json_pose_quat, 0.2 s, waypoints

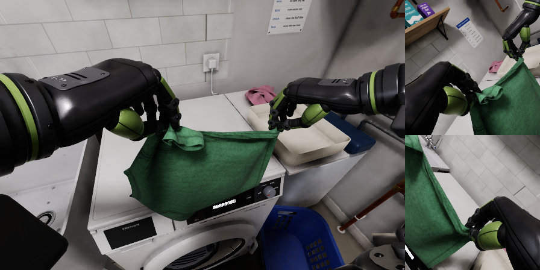R 316 -263 1088, 28 14 -95, 85 41 32, 0, tips 13 49 121, 23 55 125, 3 58 125, -13 50 122, -28 52 109. L 299 -36 1160, 35 -38 -86, -58 63 -52, 0, tips 14 -50 120, 24 -56 125, 4 -57 126, -13 -50 122, -28 -52 109. Base. Head -18 42. Camera 100 -27 1316, 71 -23 -67, -31 -95 0
{"right": {"position": [0.316, -0.263, 1.088], "rotation": [0.085, 0.524, 0.836, 0.137], "gripper": 0.000, "thumb": [0.013, 0.049, 0.121], "index": [0.023, 0.055, 0.125], "middle": [0.003, 0.058, 0.125], "ring": [-0.013, 0.050, 0.122], "little": [-0.028, 0.052, 0.109]}, "left": {"position": [0.299, -0.036, 1.160], "rotation": [0.100, -0.349, 0.898, -0.248], "gripper": 0.000, "thumb": [0.014, -0.050, 0.120], "index": [0.024, -0.056, 0.125], "middle": [0.004, -0.057, 0.126], "ring": [-0.013, -0.050, 0.122], "little": [-0.028, -0.052, 0.109]}, "base": [0.000, 0.000, 0.000], "head": [-0.315, 0.732]}

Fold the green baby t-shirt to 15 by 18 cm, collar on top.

{"right": {"position": [0.395, -0.253, 1.053], "rotation": [0.072, 0.550, 0.825, 0.112], "thumb": [0.020, 0.077, 0.103], "index": [0.019, 0.035, 0.115], "middle": [0.005, 0.045, 0.120], "ring": [-0.013, 0.051, 0.122]}, "left": {"position": [0.394, -0.025, 1.123], "rotation": [0.095, -0.359, 0.898, -0.236], "thumb": [0.020, -0.077, 0.103], "index": [0.019, -0.035, 0.115], "middle": [0.004, -0.044, 0.120], "ring": [-0.013, -0.051, 0.122]}, "head": [-0.320, 0.735]}
